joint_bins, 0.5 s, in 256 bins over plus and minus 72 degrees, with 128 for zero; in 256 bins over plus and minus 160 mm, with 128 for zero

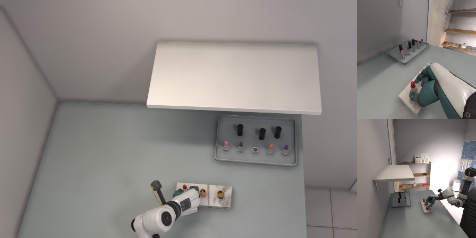R joints 22 1 111 -45 -94 100, 502 -363 72, 60 -15 -78, -22 -98 1, 14, tips 15 27 124, 15 67 125, 7 44 74, -10 40 66, -21 39 59. Torso joints 241. Base. Camera -42 -217 1438, 51 -15 -85, -43 -90 -10

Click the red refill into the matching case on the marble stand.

128 128 128 128 128 128 11 128 134 128 129 122 128 128 128 128 128 128 128 128 128 128 128 128 128 128
